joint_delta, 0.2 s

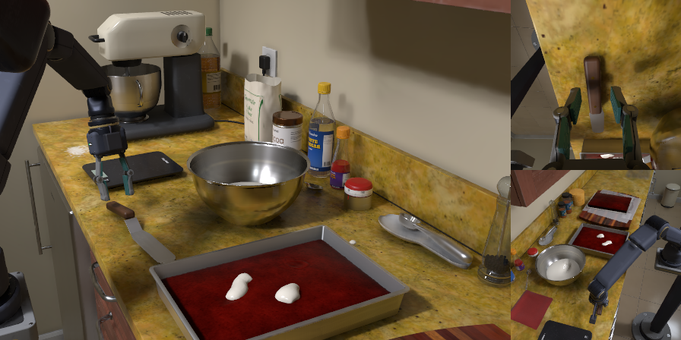R joints -56 48 0 76 -11 69 145, 407 367 54, 3 -29 -96, 99 12 0, 42. Camera 151 -779 563, 43 82 -37, 89 -46 1

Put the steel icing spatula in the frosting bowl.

R502510497518499472501500
